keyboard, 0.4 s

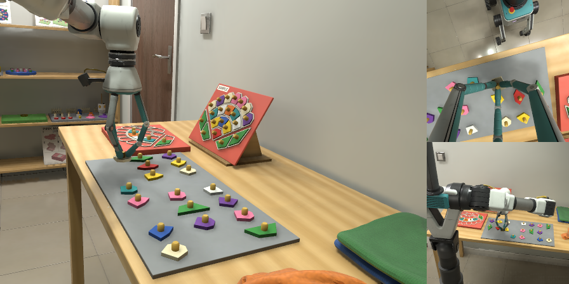R -198 271 842, 0 100 1, 29 -1 96, 8, tips 0 -11 199, 9 5 199, -9 5 199. Base. Camera 1125, 2 26 96, 100 -6 0

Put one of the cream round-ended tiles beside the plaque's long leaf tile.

> d2 r6 w67 e15 x8
